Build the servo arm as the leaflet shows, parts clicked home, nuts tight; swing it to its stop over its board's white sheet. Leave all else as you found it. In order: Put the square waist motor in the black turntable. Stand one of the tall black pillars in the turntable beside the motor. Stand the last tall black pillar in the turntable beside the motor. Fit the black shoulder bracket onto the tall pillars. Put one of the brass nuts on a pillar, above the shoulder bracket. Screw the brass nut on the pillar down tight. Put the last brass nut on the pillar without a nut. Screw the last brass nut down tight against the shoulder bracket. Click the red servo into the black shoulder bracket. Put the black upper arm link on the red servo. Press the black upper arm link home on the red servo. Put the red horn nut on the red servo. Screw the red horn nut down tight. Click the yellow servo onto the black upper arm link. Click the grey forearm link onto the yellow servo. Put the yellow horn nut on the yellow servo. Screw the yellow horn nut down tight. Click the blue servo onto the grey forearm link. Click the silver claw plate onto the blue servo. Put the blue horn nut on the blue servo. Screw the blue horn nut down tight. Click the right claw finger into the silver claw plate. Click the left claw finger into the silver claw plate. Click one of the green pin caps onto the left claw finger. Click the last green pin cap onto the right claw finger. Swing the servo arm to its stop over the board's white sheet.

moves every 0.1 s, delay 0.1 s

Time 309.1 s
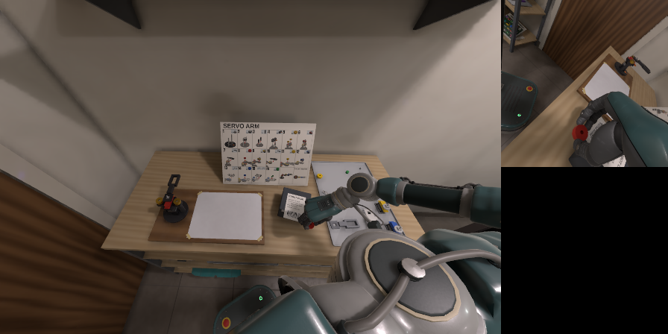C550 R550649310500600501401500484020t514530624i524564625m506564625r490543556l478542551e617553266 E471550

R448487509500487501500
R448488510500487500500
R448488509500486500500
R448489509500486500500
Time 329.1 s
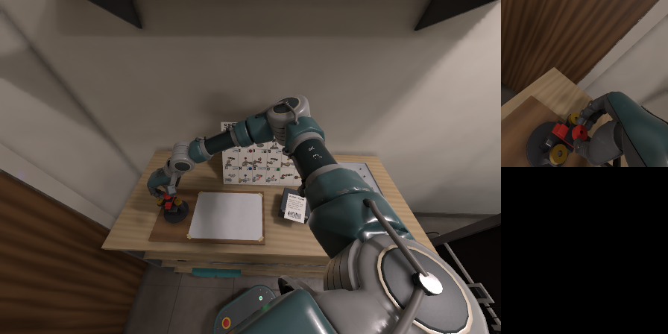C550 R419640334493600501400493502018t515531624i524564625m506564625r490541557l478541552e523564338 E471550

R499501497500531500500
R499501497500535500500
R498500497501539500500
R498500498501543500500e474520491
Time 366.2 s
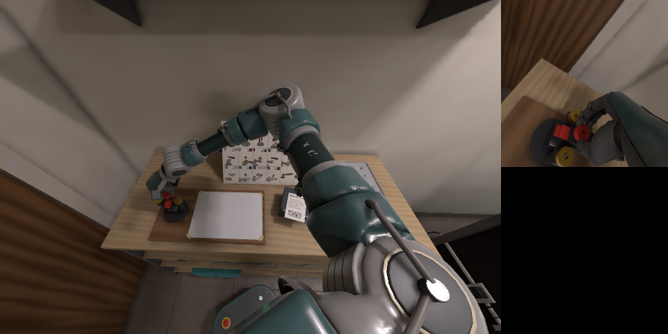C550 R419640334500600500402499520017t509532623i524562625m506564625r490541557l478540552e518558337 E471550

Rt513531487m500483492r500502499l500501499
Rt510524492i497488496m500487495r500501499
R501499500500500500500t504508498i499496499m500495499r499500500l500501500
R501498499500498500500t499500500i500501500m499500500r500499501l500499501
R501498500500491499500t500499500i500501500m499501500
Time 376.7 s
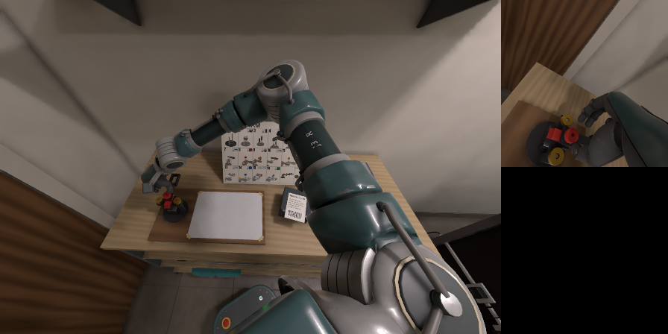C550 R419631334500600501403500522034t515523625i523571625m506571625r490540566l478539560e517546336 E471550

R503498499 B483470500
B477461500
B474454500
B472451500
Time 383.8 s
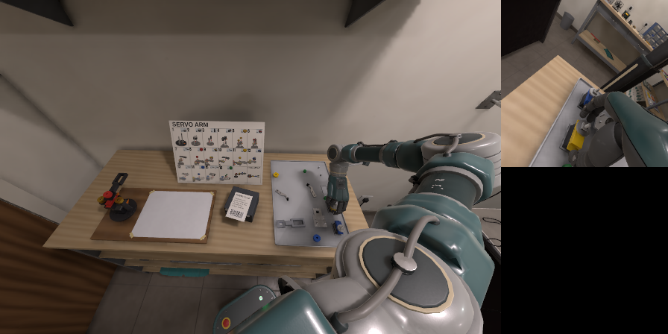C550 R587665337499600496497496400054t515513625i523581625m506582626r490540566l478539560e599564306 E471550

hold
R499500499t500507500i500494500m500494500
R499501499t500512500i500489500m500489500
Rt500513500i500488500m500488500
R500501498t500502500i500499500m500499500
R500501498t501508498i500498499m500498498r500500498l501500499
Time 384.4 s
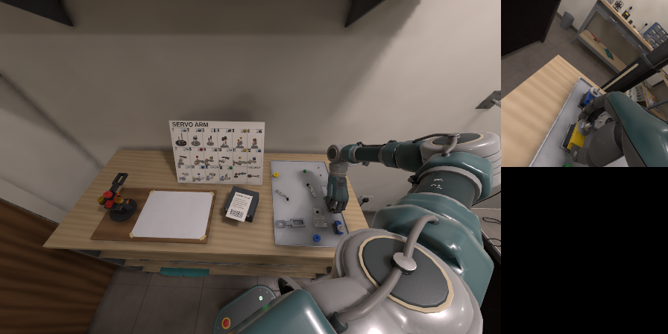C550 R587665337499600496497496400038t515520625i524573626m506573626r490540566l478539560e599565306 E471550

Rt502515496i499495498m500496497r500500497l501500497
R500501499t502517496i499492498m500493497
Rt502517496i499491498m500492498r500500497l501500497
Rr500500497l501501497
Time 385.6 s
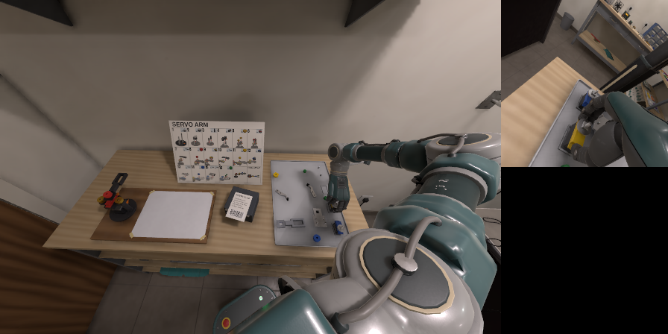C550 R587662337499600496497496400036t515522624i524573625m506573625r490541558l479540553e600563304 E471550

R477475501500513500500r500501499l500501499
R466476502500520500500
R459478503500525500500
R454480503500527500500r499501499
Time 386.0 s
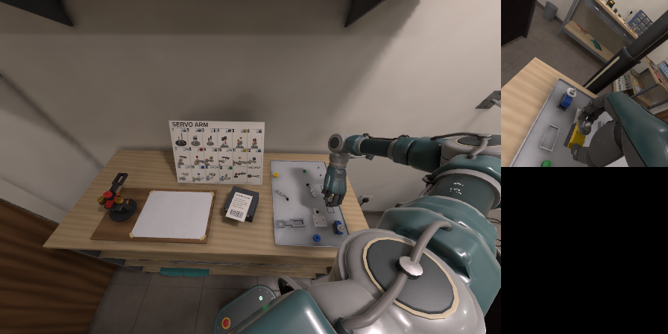C550 R578652338499600497478496402036t515522624i524573625m506573625r490542556l478541551e603561301 E471550

R452482503500528500500
R451484503500529501500
R450485503500529501500
R453486504501528501500
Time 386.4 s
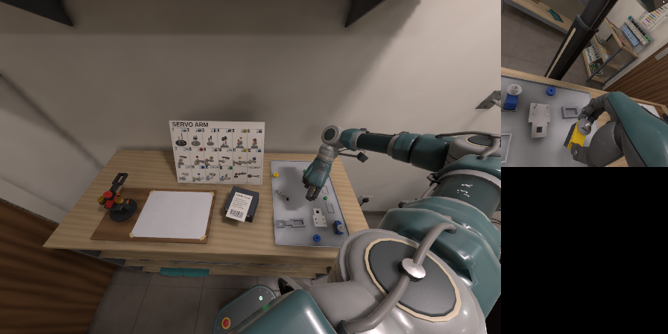C550 R557644340498600497441496420036t515522624i524573625m506573625r490543556l478542551e604560300 E471550

R457487503501527501500
R461488502500524501500
R466491502500519501500
R479495501501511501500
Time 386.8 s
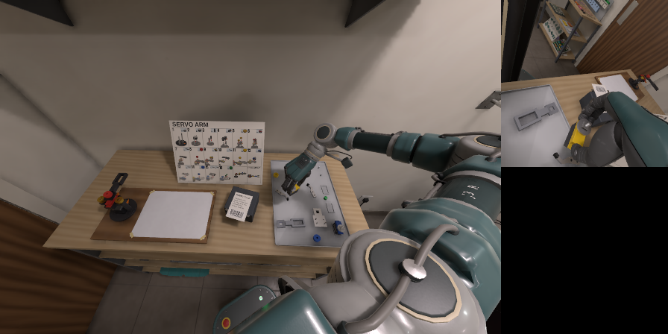C550 R539639342497600498414496449036t515522624i524573625m506573625r490543556l478542551e604560299 E471550

hold
hold
hold
hold
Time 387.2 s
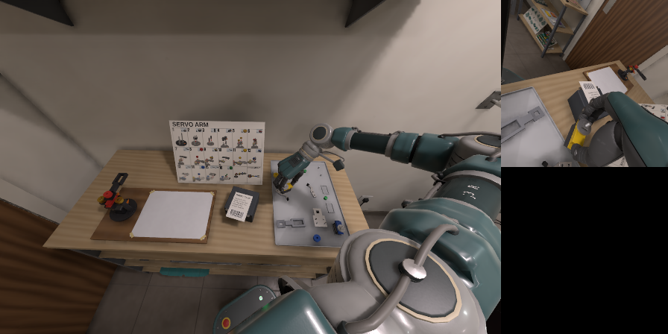C550 R533637342496600499410496457036t515522624i524573625m506573625r490543556l478542551e604560299 E471550

hold
B502503500
B506510500
B511520500
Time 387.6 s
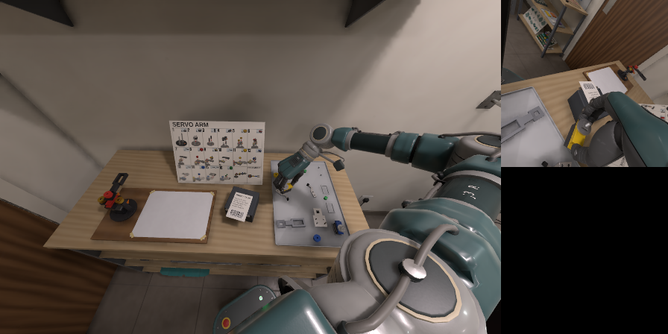C550 R533638342495600499410495457036t515522624i524573625m506573625r490543556l478542551e604560299 E471550

R496499499500500500500 B517530500
B523539500
B528546500
B530551500
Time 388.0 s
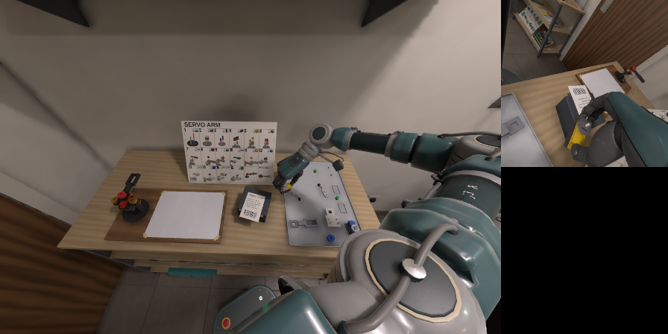C550 R532637342495600499410495457036t515522624i524573625m506573625r490543556l478542551e606560300 E471550

B532554499
B533555499
B533555499
B531553500
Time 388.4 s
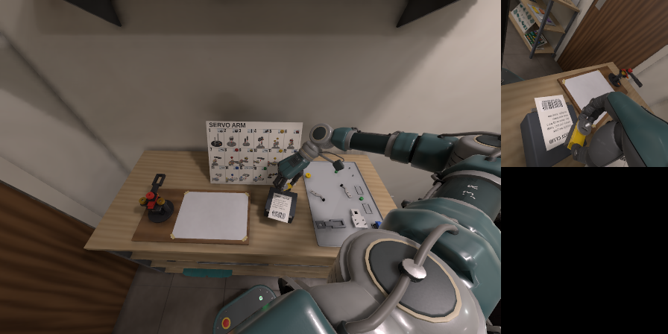C550 R533638342495600499410495457036t515522624i524573625m506573625r490543556l478542551e604560300 E471550

B528548500
R501499498 B524541500
B520534500
B515525500
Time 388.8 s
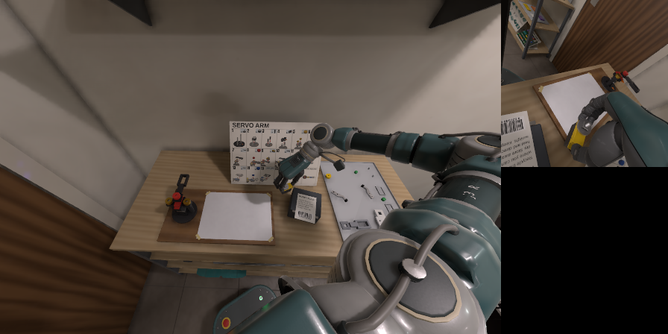C550 R534637342495600499410495457036t515522624i524573625m506573625r490543556l478542551e605560299 E471550

B509515500
hold
hold
hold
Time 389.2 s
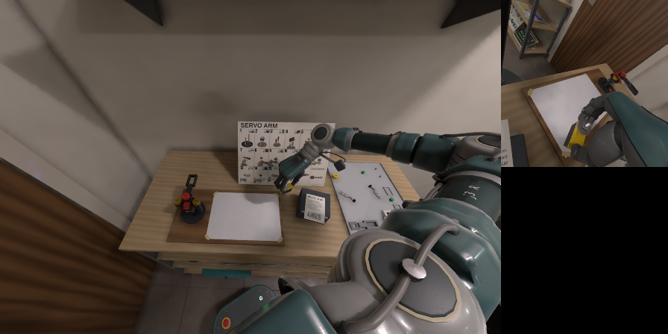C550 R534638342495600499410495457036t515522624i524573625m506573625r490543556l478542551e605560299 E471550

hold
hold
hold
hold
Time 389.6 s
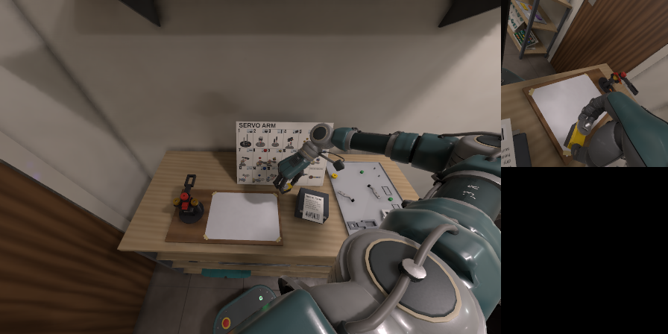C550 R533638342495600499410495457036t515522624i524573625m506573625r490543556l478542551e604560299 E471550

hold
R498499499500501500500
R486496500500509500500
R472492502500518499500
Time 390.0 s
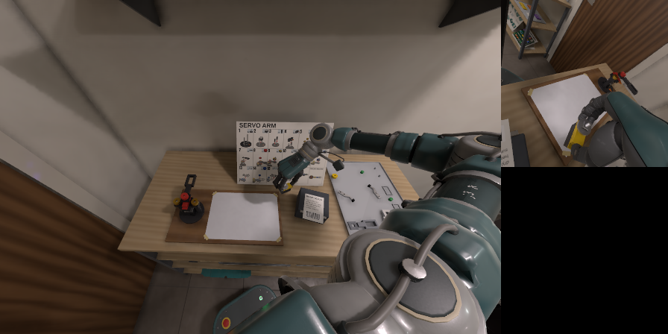C550 R532637342495600499409495459036t515522624i524573625m506573625r490543556l478542551e604560300 E471550

R461489503500524499500
R454489503500528499500t501516496i499491498m500494499r500501500
R454489503500528499500
R456490503500526500500
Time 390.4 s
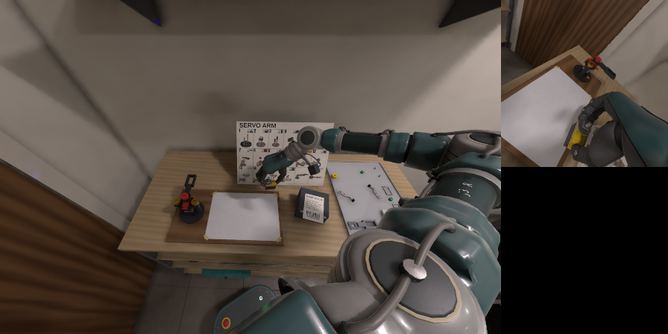C550 R513633345497600500400497501036t515522624i524573625m506573625r490543556l478542551e602561303 E471550

R458490503500525501500
R458491503500524500500
R458491502500524500500
R457491502500526500500
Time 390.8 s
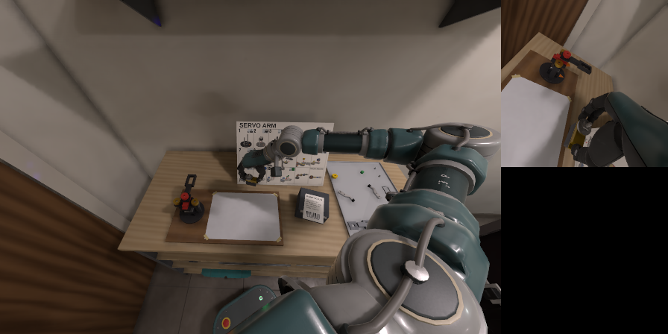C550 R497630346498600500405498532036t515522624i524572625m506573625r490543556l478542551e596562310 E471550

R455491503500527500500
R452492504500529500500
R449492505500531501500
R447492505500532501500
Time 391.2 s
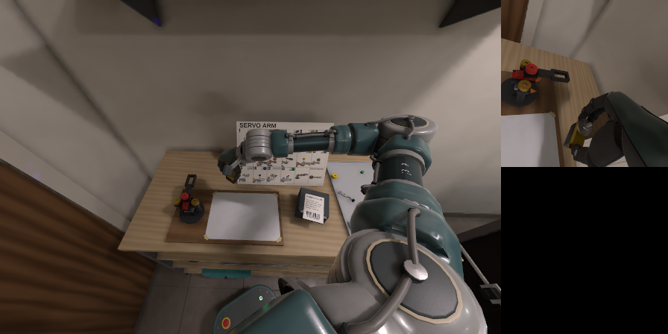C550 R477626349497600501427497568036t514522624i524572625m506573625r490543556l478542551e581566323 E471550

R447493504500532500500
R447495504500532500500
R448498504500532500500
R452502503499530500500e425508507
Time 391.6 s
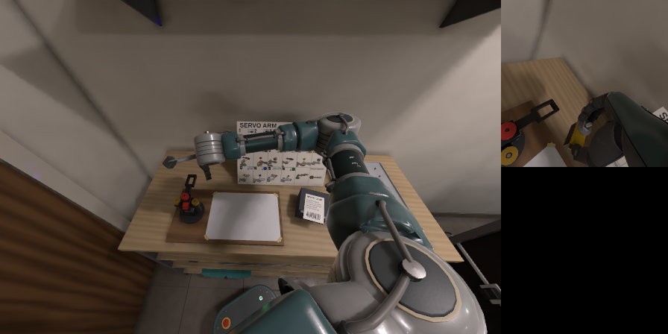C550 R455624351496600502466497594036t514522624i524572625m506573625r490543556l478542551e552572335 E471550

R458506503499526500500e435500502
R470511502500519500500
R484516500501511500500
R494515499501505499500
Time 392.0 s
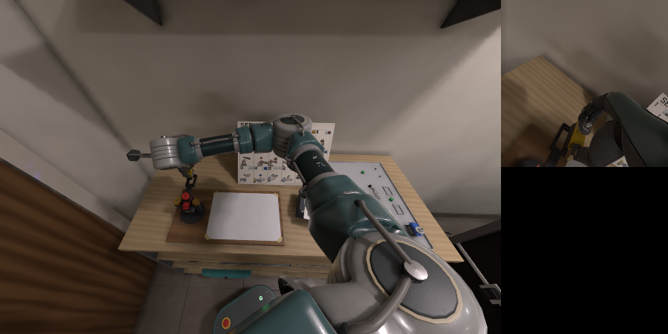C550 R439627352496600502500498600036t514522624i524572625m506573625r490543556l478542551e525574336 E471550

R498507499
R499501499500500500500
hold
R500499498
hold
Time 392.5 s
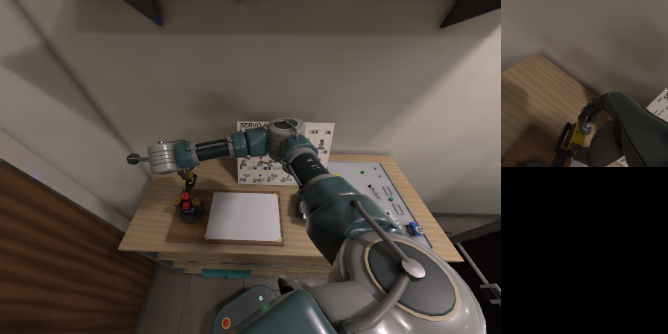C550 R438630352497600502502498600036t514522624i524572625m506573625r490543556l478542551e522577335 E471550

hold
R499502498500501499500
R498504498
R498504498500501499500
R499503498t503517496
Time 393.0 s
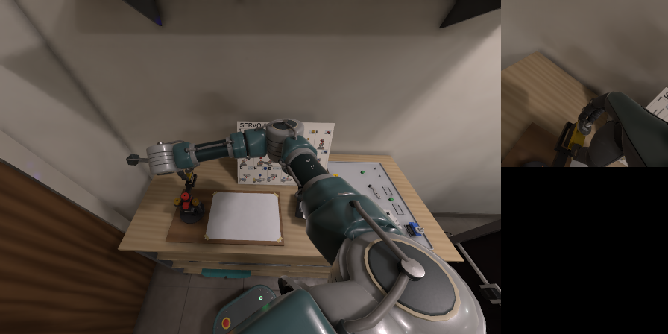C550 R438631352497600502503498600036t514522624i524572625m506573625r490543556l478542551e521577335 E471550

R500504498
R500504499
R500502499
hold
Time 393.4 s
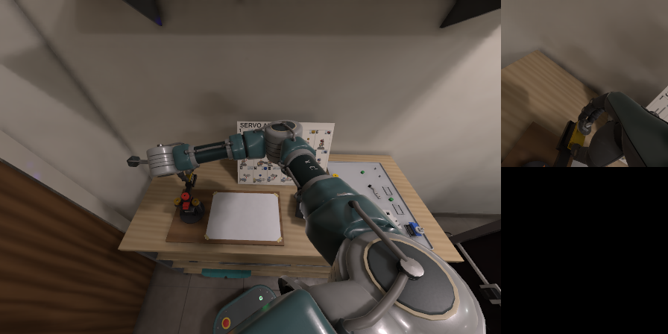C550 R438633352498600502504498600036t515522624i524573625m506573625r490543556l478542551e520578335 E471550

hold
hold
hold
hold
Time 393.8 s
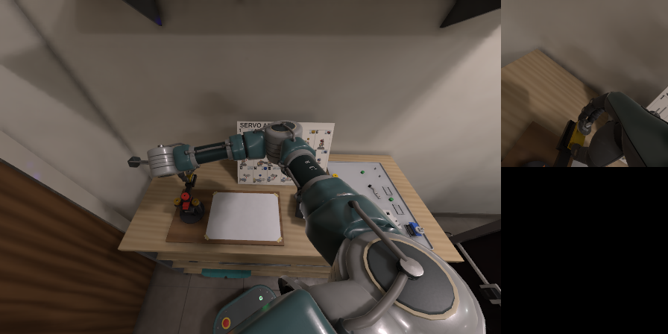C550 R438633352498600502504498600036t515522624i524573625m506573625r490543556l478542551e520579335 E471550

R500499498
hold
R500499498
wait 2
R500501498
R500504498
R500506498
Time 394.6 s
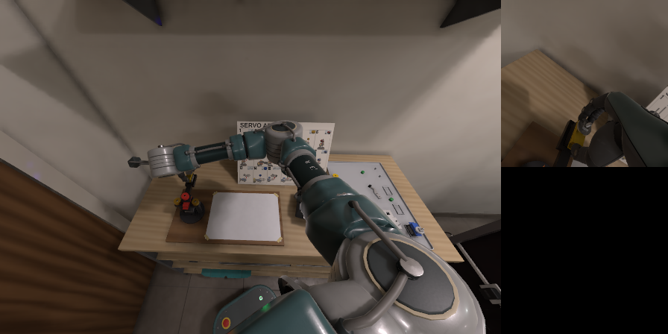C550 R438633352498600502504498600036t515522624i524573625m506573625r490543556l478542551e520579335 E471550

R499506498
R500506498
R500506498
R500505498
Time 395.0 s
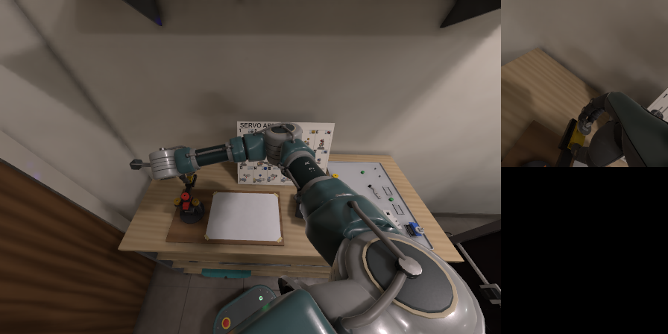C550 R438636352498600502504498600036t515522624i524573625m506573625r490543556l478542551e520580334 E471550

R500504498
R500504498
R500505498
R500507498
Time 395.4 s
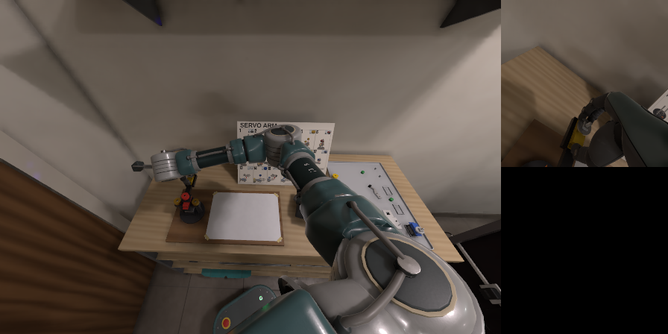C550 R438638352498600502504498600036t515522624i524573625m506573625r490543556l478542551e520581334 E471550

R500509498e498502499
R500511498e499502499
R500513498
Rt501516496i499492498m500492498
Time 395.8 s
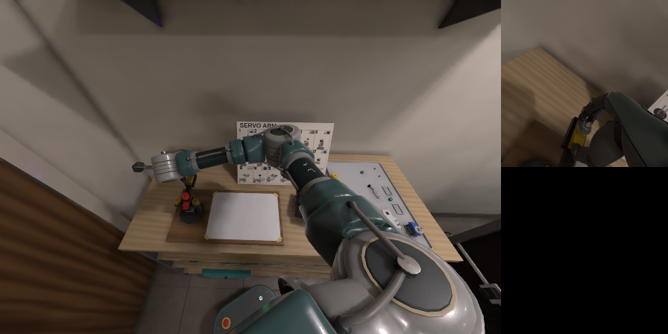C550 R437639353498600503504497600036t515522624i524573625m506573625r490543556l478542551e519581335 E471550

hold
hold
R501505498
R501498498
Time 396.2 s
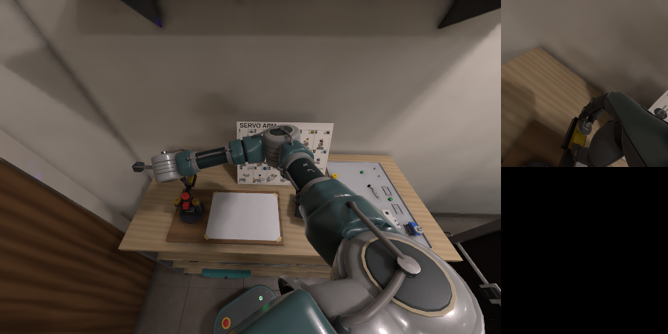C550 R437639353497600503504497600036t515522624i524573625m506573624r490543556l478542551e519581335 E471550

R501495498
R501493498
hold
R500494498
